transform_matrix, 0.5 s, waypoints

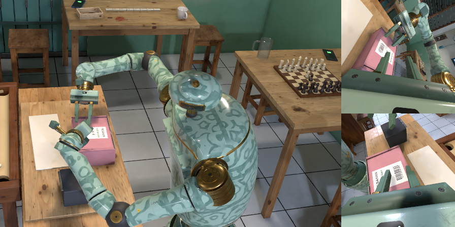R 470 -333 142, 13 78 -61, 99 -17 0, 39. L 482 -207 201, -32 -90 -30, -70 0 72, 42. Base. Camera 624 1178 1248, -27 -78 -57, -96 24 12
right matrix: 0.103 0.986 0.130 0.470 0.605 -0.166 0.779 -0.333 0.790 -0.001 -0.614 0.142; gripper: 0.039
left matrix: 0.643 -0.697 -0.316 0.482 -0.438 0.002 -0.899 -0.207 0.628 0.717 -0.304 0.201; gripper: 0.042
base: 0.000 0.000 0.000

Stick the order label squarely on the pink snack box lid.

right matrix: 0.102 0.986 0.128 0.471 0.605 -0.164 0.779 -0.435 0.790 -0.002 -0.613 0.197; gripper: 0.079
left matrix: 0.643 -0.698 -0.317 0.482 -0.439 0.004 -0.898 -0.170 0.628 0.717 -0.304 0.214; gripper: 0.080
